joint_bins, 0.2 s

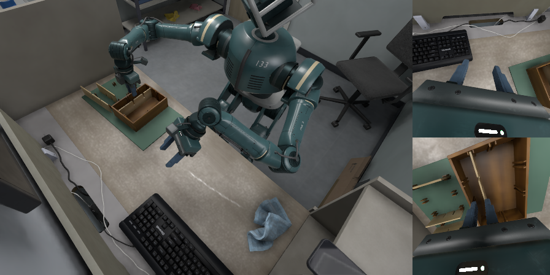R joints 65 69 -54 106 -95 105 -146, 423 -373 111, 0 -1 -100, 3 100 -1, 18. L joints 76 19 -53 94 -127 90 32, 578 28 219, 56 -29 -77, -46 -89 0, 55. Torso joints 261. Base. Camera 767 301 812, -46 -32 -83, -65 76 6

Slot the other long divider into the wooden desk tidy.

131 125 129 114 125 131 144 41 128 128 128 128 128 128 128 127 128 128 128 128
